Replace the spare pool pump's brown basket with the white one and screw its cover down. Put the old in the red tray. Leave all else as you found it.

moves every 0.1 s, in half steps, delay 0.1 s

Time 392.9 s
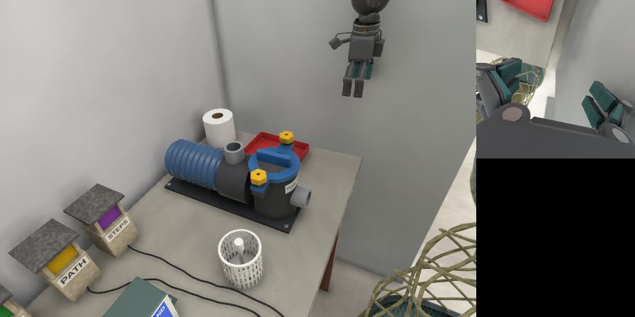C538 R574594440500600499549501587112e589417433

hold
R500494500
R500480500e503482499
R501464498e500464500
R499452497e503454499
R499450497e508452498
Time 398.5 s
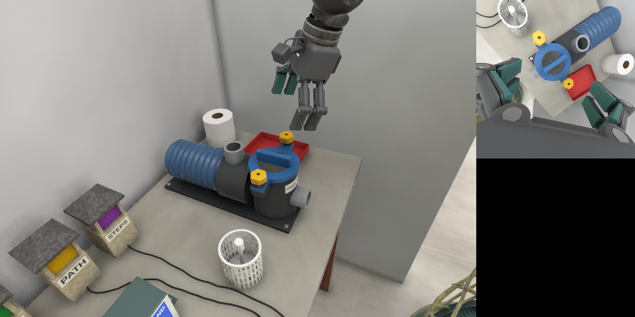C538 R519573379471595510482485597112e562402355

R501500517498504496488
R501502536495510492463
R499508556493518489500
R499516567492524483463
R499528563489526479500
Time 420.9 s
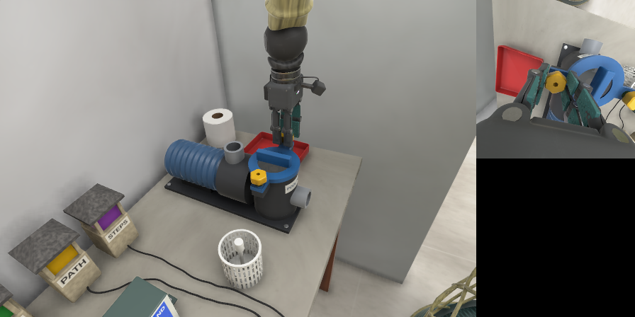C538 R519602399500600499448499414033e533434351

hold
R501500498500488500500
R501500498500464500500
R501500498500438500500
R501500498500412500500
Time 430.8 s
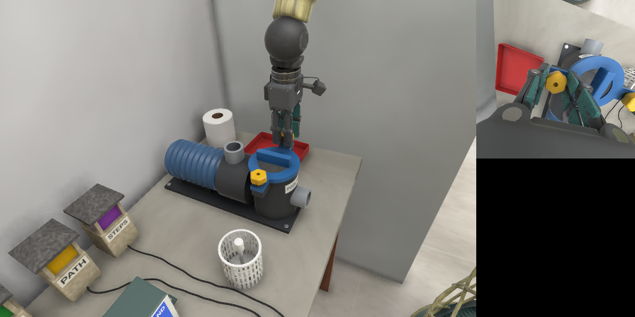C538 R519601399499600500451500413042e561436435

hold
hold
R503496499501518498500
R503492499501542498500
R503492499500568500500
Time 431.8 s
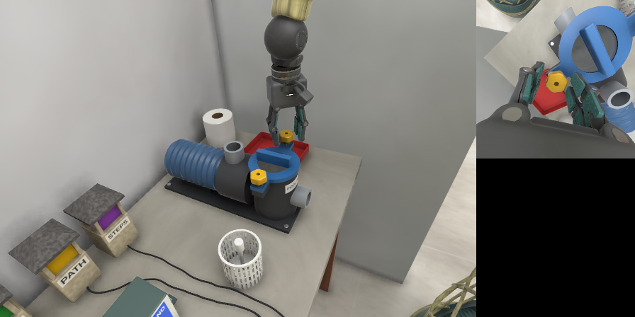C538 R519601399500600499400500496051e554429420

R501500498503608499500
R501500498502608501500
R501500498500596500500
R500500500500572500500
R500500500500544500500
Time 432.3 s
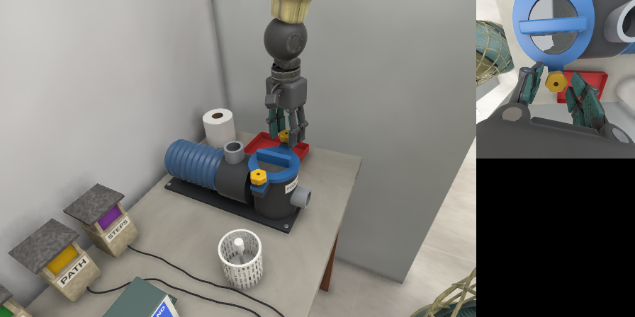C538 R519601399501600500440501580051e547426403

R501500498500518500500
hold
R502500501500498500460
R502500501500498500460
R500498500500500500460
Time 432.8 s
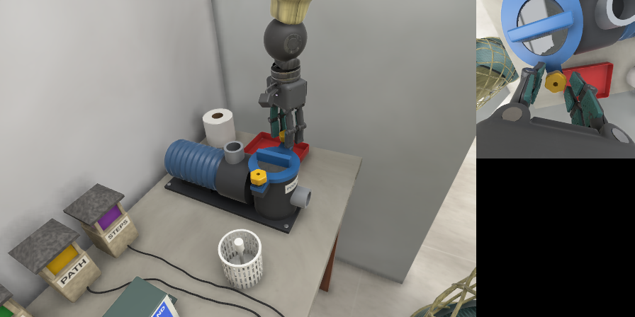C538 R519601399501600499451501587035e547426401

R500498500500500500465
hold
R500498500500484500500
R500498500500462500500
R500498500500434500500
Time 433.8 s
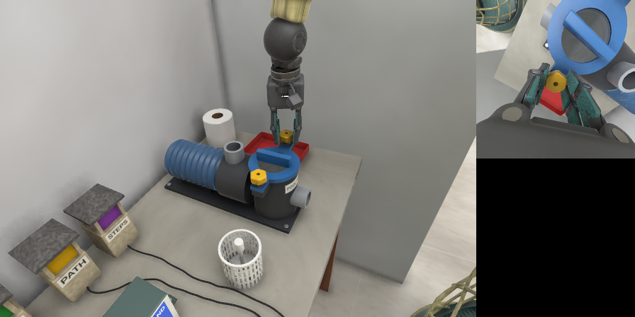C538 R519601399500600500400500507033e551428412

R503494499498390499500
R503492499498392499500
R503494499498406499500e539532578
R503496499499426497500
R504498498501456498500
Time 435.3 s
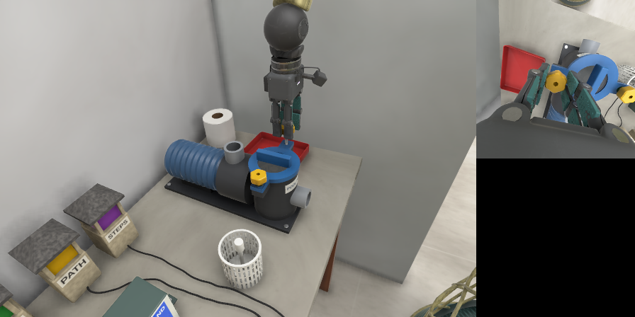C538 R519596399500600500446500416033e565434438

R501498498500578500500
R501496498502598501500
R501496498503608499500
R501496498501610498500
R500496500500610500500e476478436
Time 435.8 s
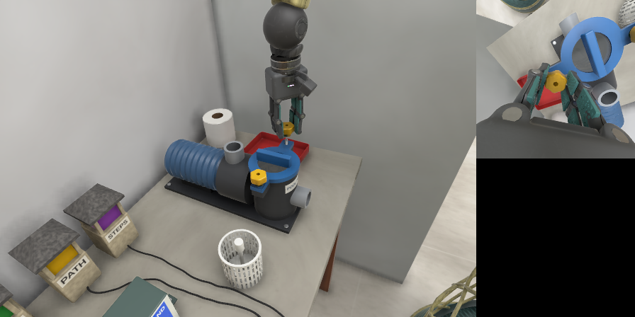C538 R519595399501600500401501484033e559427423

R500496500502606501500
R501496498502586501500
R502494497502564501500
R501480498501540503500
R502460501501524506500
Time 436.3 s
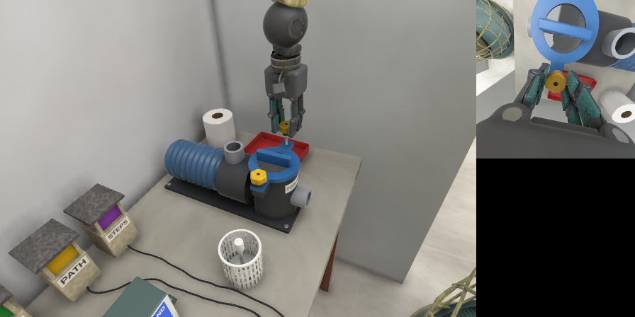C538 R519594399500600500420500560033e554421407

R502436501502522508500
R501418498504526512500
R499404497505530515500
R501400498503534514500
R510412506502534513500
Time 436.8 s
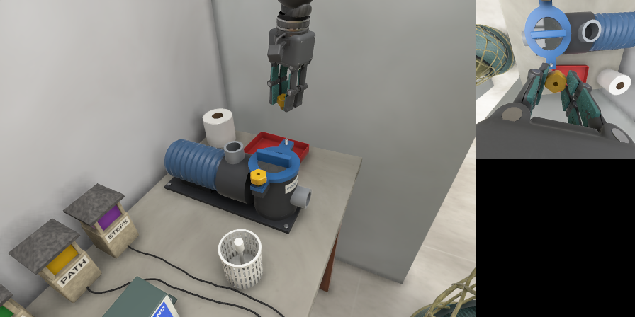C538 R519573399490599504439491578033e566406397

R522428514499534513500
R539452524499536513500
R557476533498536511504
R569504538496536510500
R571530541496536507507
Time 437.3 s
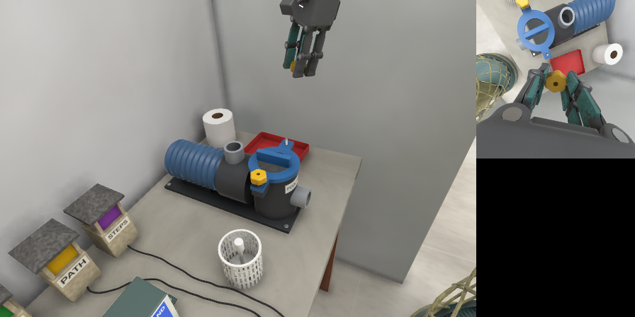C538 R529559405480598507469487594033e584392390

R558554536494536506500
R540572522493536503500
R521588511493536500500
R508600502493536500500
R503606499491536499500
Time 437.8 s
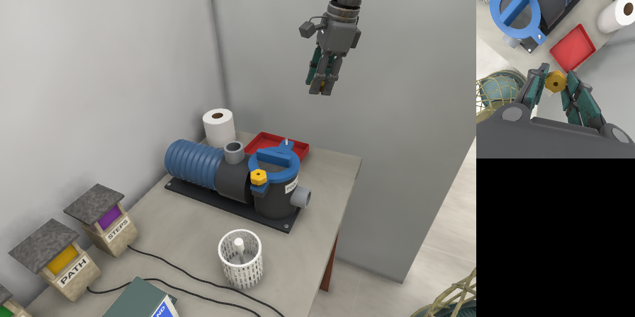C538 R541578412480598508504492600034e571401394

R501606498490536496500
R503606499489536495500
R503602499490536494500
R503602499489534491500
R502600497490534489500
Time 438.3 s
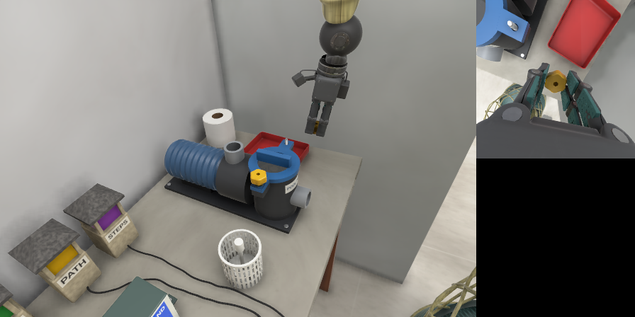C538 R541608412487599505538500593034e547427405

R502598497491534488500
R501596498493534489500
R501586498493530489500
R503572499494524491500
R503554499498514496500
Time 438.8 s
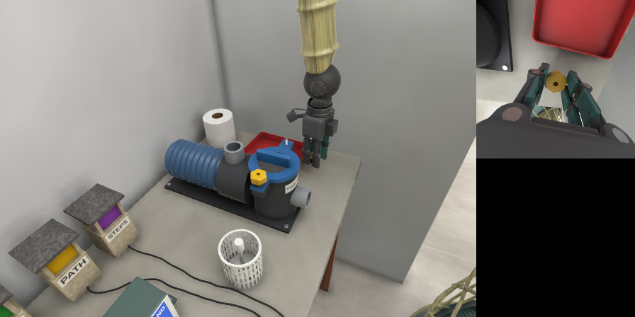C538 R541634412500600500564500577034e535454414

R501538498
R502526497500500500500
R501518498
R500508500
hold
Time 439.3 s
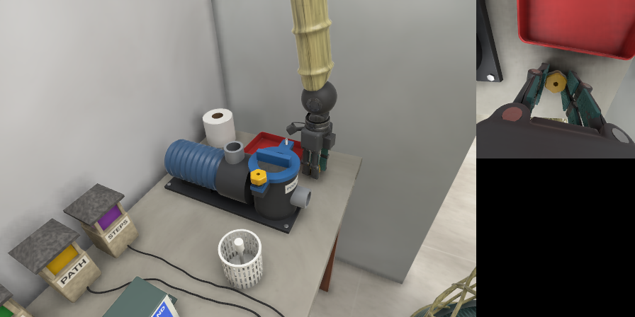C538 R541643412501600500567500574034e532465417

hold
R500500500
hold
hold
hold
hold
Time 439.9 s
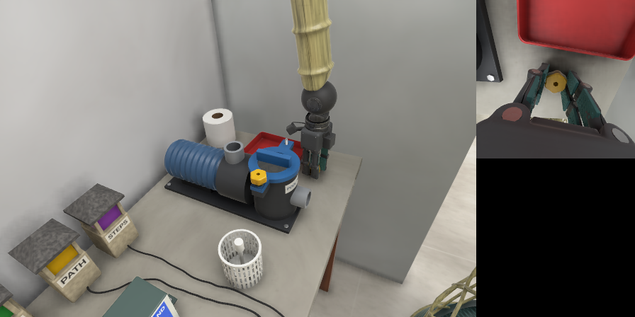C538 R541643412501600500567500574034e532465417

hold
hold
hold
R501500498500500500517
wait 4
R500498500
R500494500
R501480498
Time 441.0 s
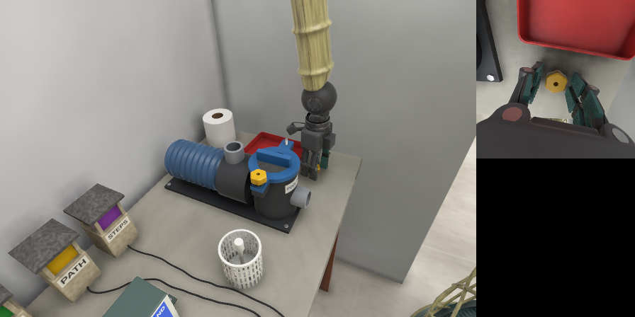C538 R541643412501600499567500574051e532465417

R501464498
R500444500501504506500
R501430498503510511500
R500414500504516517500
R498402499505518519500
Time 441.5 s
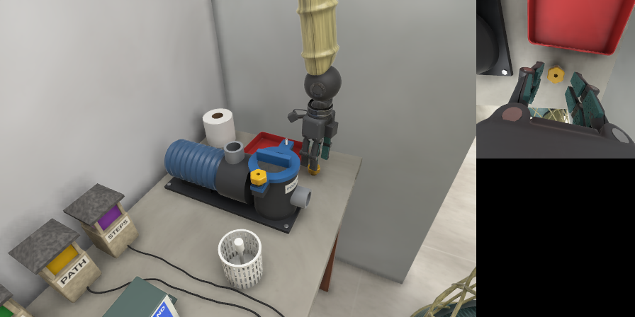C538 R541631412496600500569502572051e537453417

R496398495502520520500
R491398488500522519503
R478404475501522517500
R465414462501524514500
R452434445496524510500
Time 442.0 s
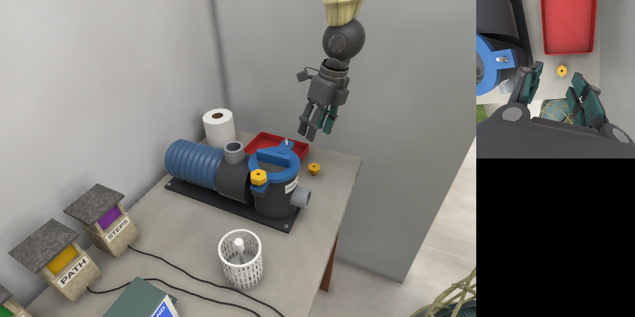C538 R538602409478597505582516556054e556424415

R440452433495524504500
R435472427494522499500
R432484423494520494500
R433490421492518490500
R433492421491518488500
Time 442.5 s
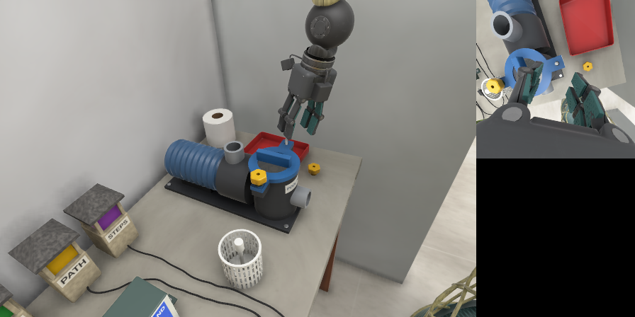C538 R523593392478597505591518538054e552417394

R433492421493520484500
R434492424494520482500
R439492427494516482500
R447492437493514484503
R462494455496512488500
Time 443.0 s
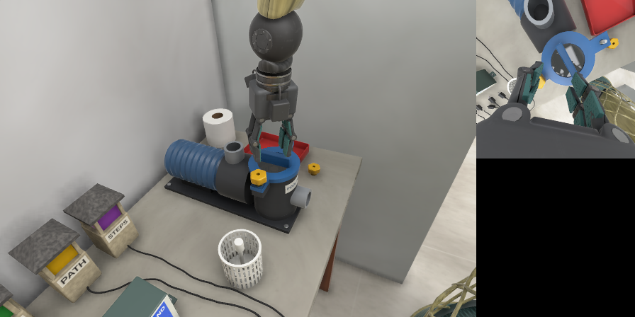C538 R505591371494600502598505520054e544419354

R476496474497508493500
R490498486
hold
R502500501500500500500
hold
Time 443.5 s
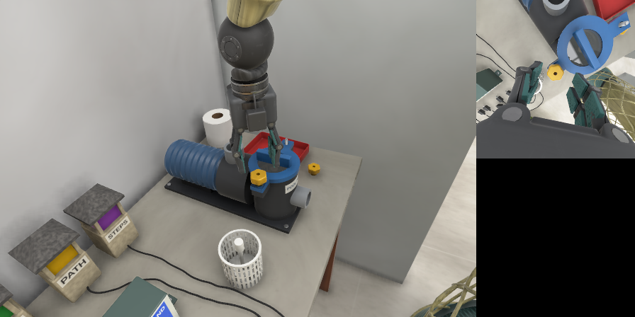C538 R499590364500600500599500514057e543422341

hold
hold
hold
R500514500500504500497
R500528500500510500495
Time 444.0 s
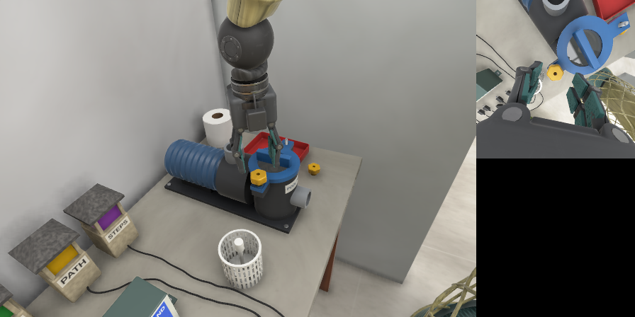C538 R499590364500600500599500514057e543422341

R501540498500514500500
R500546500500514500500
R500540500500512500500
R500528500500508500500
R501514498500506500500
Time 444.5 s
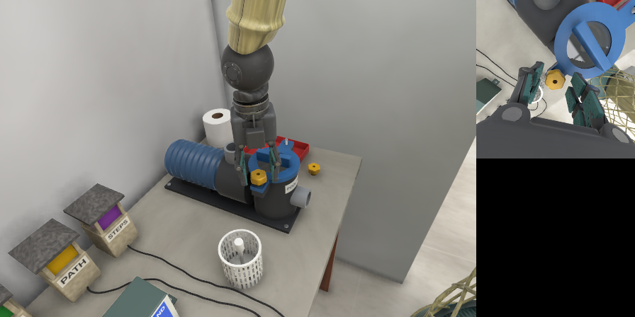C538 R499600364501600500600499503052e537430342

hold
hold
R502500501500500500460
R500500500500500500460
R500500500500500500460
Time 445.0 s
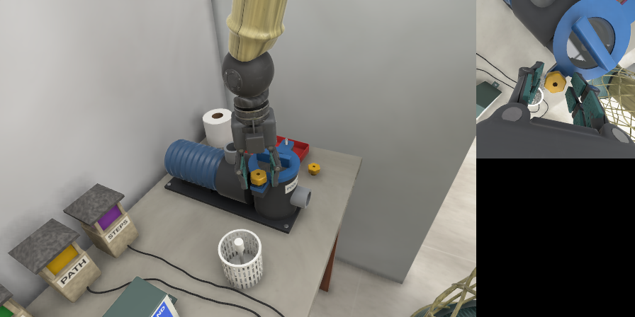C538 R499602364501600500600499500050e536432342

R503498499500498500466
R503498499500496500500
R503498499500476500500
R501498498499450502500
R503498499499422502500
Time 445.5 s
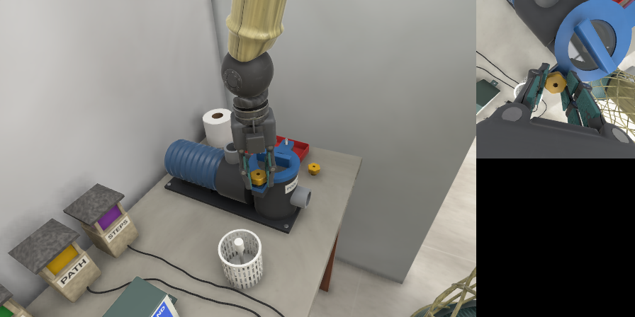C538 R499602364501600500599499513033e536431346

R503498499500400500500
R503498499498390499500
R503498499497390501500
R503500499498390499500
R503500499498388499500
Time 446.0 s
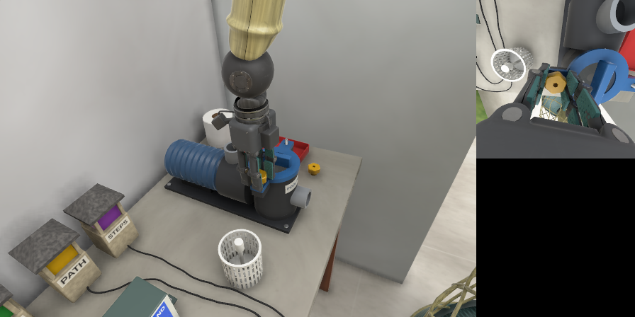C538 R499602364500600500556500583033e536430356

R503500499497388498500
R504500500497388498500
R503500502498388496500
R503500502498388496500
R503500502498390496500
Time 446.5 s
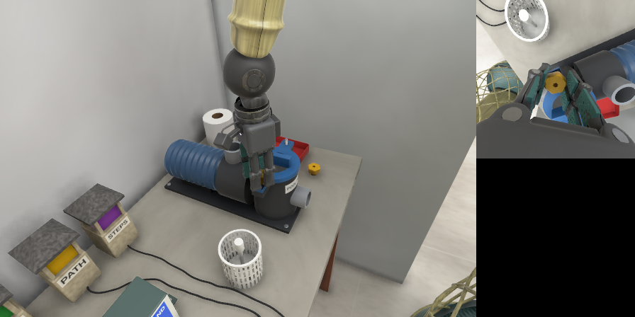C538 R499602363500600500456499590033e536430368

R503500502499390497500
R503500502499388497500
R502500504500388496500
R502500504500390496500
R501500503500390496500
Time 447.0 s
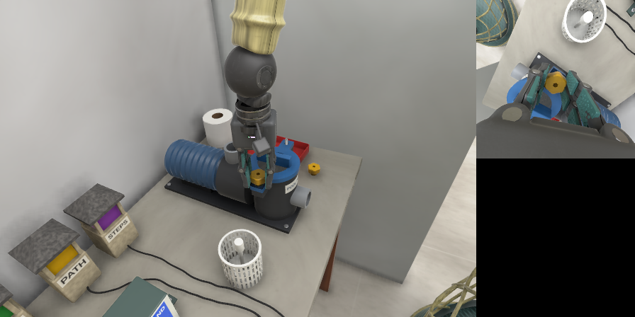C538 R499602363499600499400499497033e537432386

R501500503500388496500
R501500503502392497500
R501500503502412497500e509532576
R501500503502436497500
R501500503504464498500
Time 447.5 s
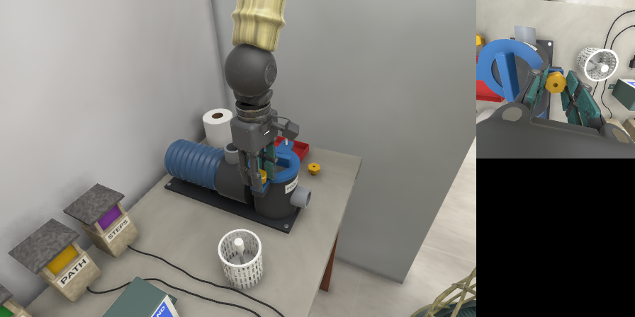C538 R499602363499600499442498418033e540438406

hold
R499500502
hold
R499500502504500498518
hold
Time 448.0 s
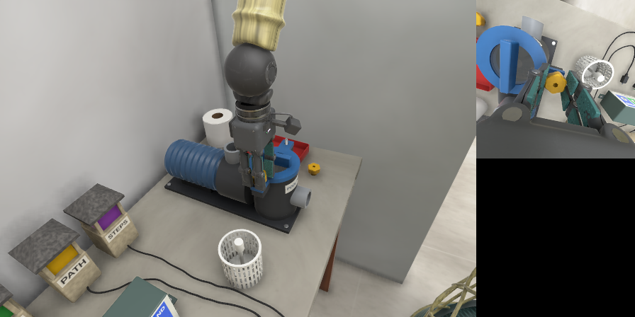C538 R499602363499600498451498413033e540439407

hold
R500496500
R501498498501504498500
R501498498500526500500
R502500501500550500500
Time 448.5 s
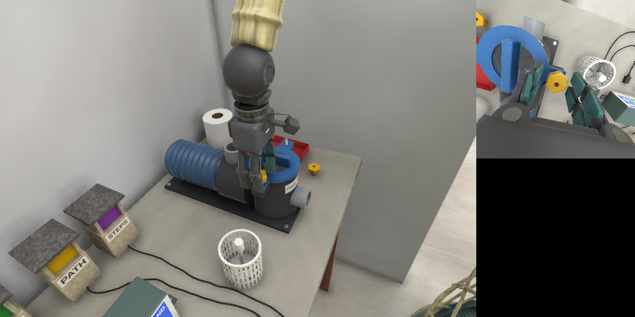C538 R499602364501600500450500413051e540439407

R501500498502578501500
R501498498502600501500
R502498497500608500500
R501498498500610500500
R499500502502610501500
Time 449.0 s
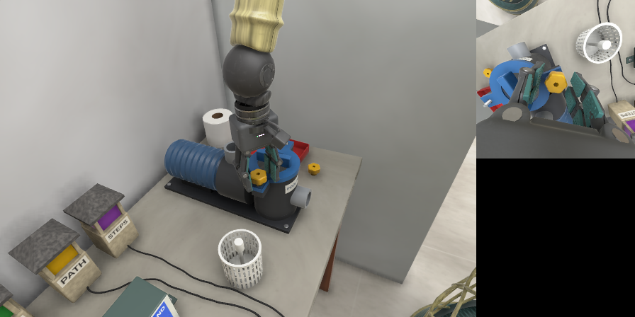C538 R499602364500600499404500472051e538433391

R500500500502608501500
R501498498500608500500
R501498498500608500500
R502500501501610498500
R501500498501610498500
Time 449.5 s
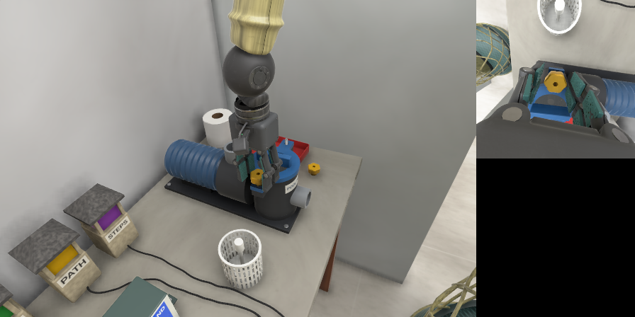C538 R499602364500600500428500569051e536430374

R501500498500608500500
R501500498502608501500
R501498498502608501500
R501498498500608500500
R501500498500608500500
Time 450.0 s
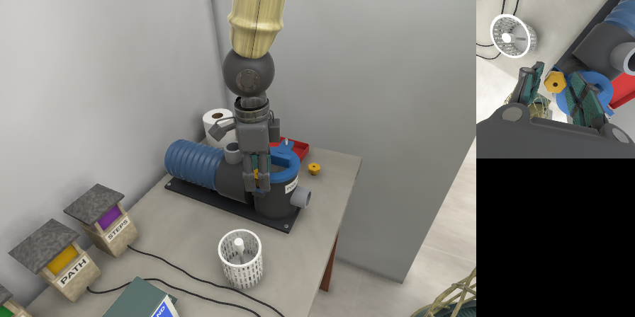C538 R499602364500600500523500597051e536430361

R500500500500610500500
R500500500500610500500
R501500498502608501500
R501500498503608499500
R501498498500608500500
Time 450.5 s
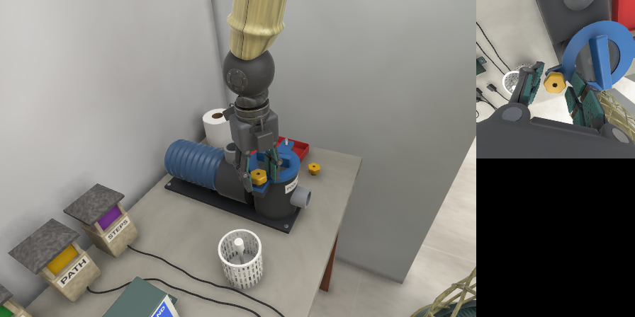C538 R499602364500600499596500529051e536431348

R498498499500608500500
R502500501500610500500e501518433
R501500498500610500500
R501498498502608501500
R500500500503608499500
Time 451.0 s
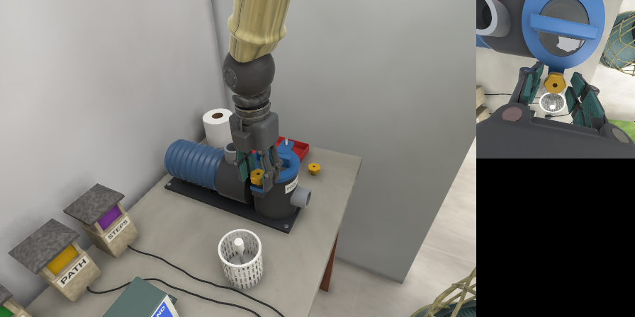C538 R499602364500600499566499424051e537437325

R500500500500610500500
R500500500500608500500
R500500500500606500500
R501500498500588500500
R501498498503564499500
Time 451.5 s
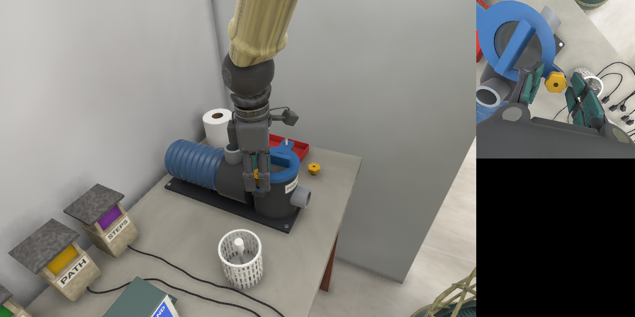C538 R499602364500600499471499404051e538445308

R502500501503534499500
R502500501500510500500
R500500500
R500500500500500500460
R501500498500500500460
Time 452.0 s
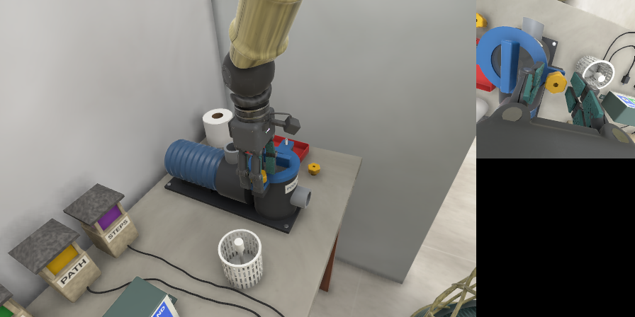C538 R499602364500600499451500413051e539446306

R501498498500500500460
R500498500500500500466
R500498500500496500500
R500498500500474500500
R500498500500450500500e497488520
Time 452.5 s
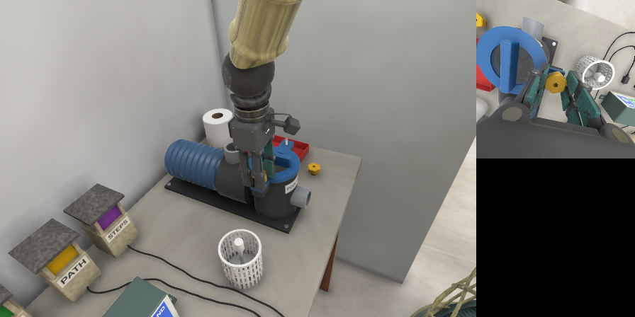C538 R499602364500600499454500411033e539446307

R500500500500422500500
R500500500500400500500
R500500500500392500500e494466562
R500500500498390499500
R500500500498390499500
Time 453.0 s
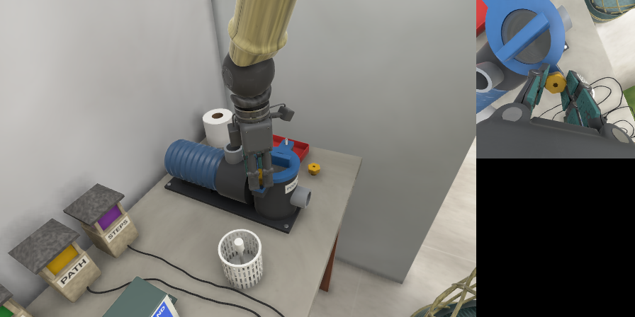C538 R499602364500600500535500406033e537438321

R501500498498390499500
R501500498498390499500
R501500498498390499500
R503500499498390499500
R503500499498390499500
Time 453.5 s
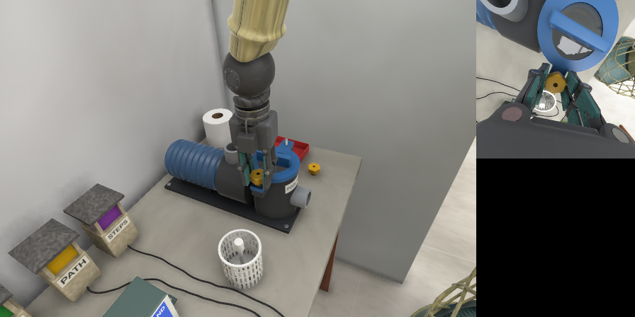C538 R499602364500600500596500473033e536432338

R503500499498392499500
R503500499499392497500
R503500499499390497500
R503500499499390497500
R503500499499390497500
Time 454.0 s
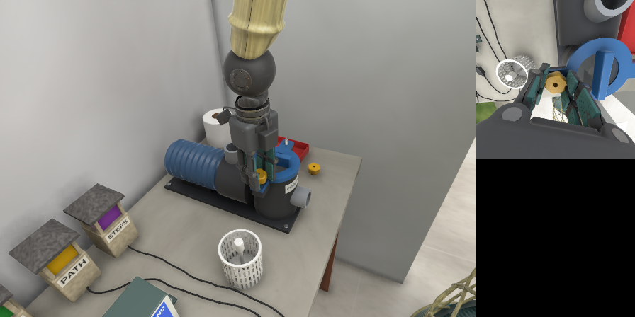C538 R499602364499600500564501577033e536429357

R503500499499392497500
R504500500499392497500
R504500500500390496500
R503500502502390497500
R503500502501392498500
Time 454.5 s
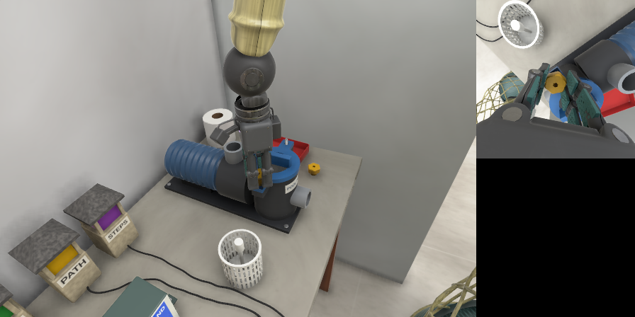C538 R499602364499600499475501597033e536429367

R503500502502392497500
R503500502502390497500
R503500502501390498500
R503500502501390498500
R502500504503392499500
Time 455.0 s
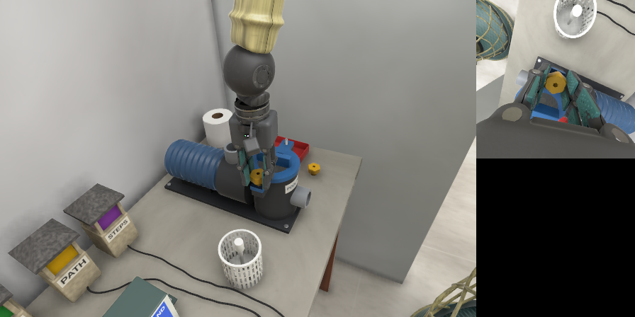C538 R499602363500600499402500517033e537432386

R502500504503392499500
R501500503503392499500
R501500503503394499500
R501500503503412499500
R501500503502436501500
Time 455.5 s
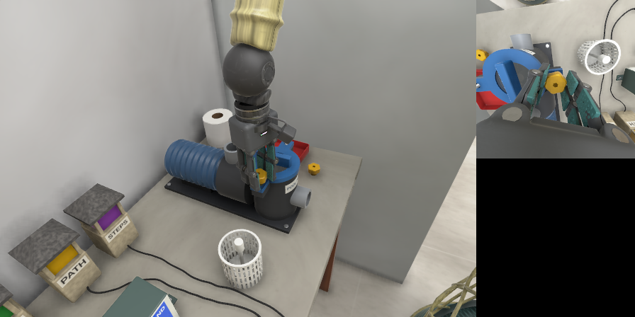C538 R499601363501600499433500426033e540438404

R501500503502466501500
hold
R501500503502500501500
hold
R501500503502500501518
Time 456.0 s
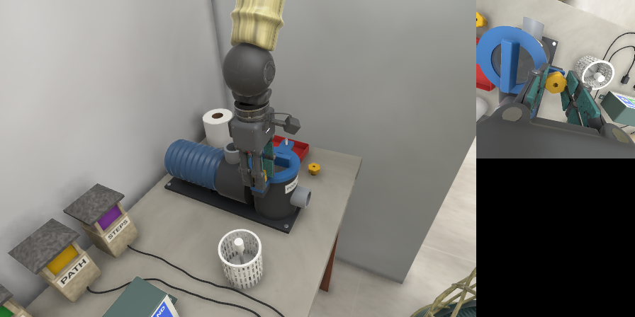C538 R499601363500600499451499413033e540439408

hold
hold
hold
R501500498500506500500
R501500498500526500500
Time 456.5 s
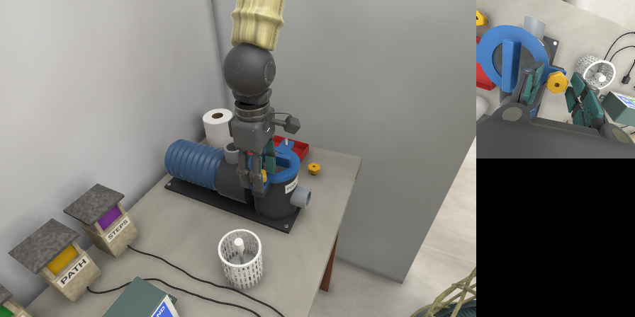C538 R499601364500600500451500413051e540439407

R500500500500552500500
R501498498501578498500
R501498498501600498500
R501498498502608501500
R501500498502610501500
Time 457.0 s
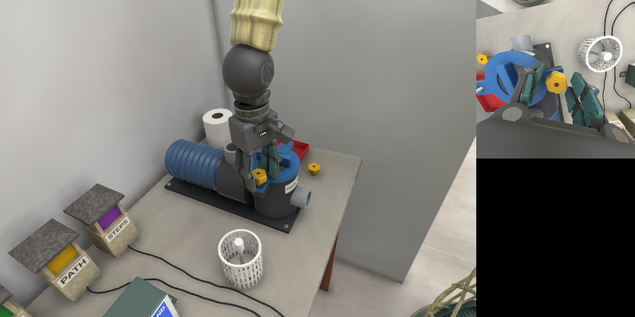C538 R499602364501600499412501453051e538435396

R501500498502610501500
R500498500500610500500
R500498500500608500500
R502500501500608500500
R503500499501608498500
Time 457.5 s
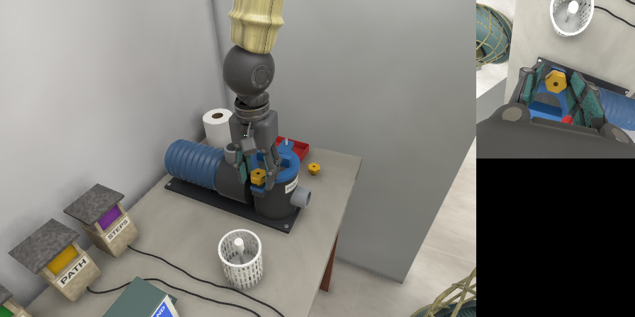C538 R499602364500600499415501553051e537430377

R501500498501608498500
R499498497502610501500
R501500498502610501500
R501500498500608500500
R500500500500608500500
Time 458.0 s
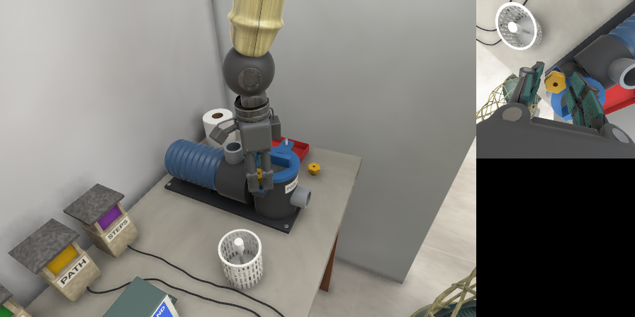C538 R499602364500600500503500600051e536429363

R500498500500608500500
R501498498500608500500
R501498498501610498500
R501500498503610499500
R501500498502608501500
